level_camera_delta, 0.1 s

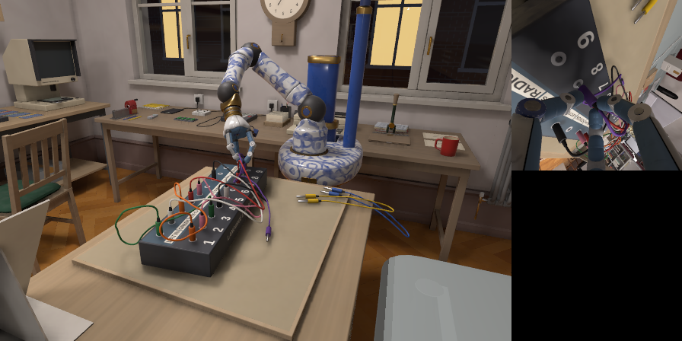R -36 353 1000, 22 72 -65, 24 -69 -68, 15, tips 0 -27 146, 9 4 146, -9 4 146. Base. Camera 478, 0 36 93, 100 -1 0

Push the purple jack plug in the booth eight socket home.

R500501500500500500504t500500500i479494487m522494487 B500500500
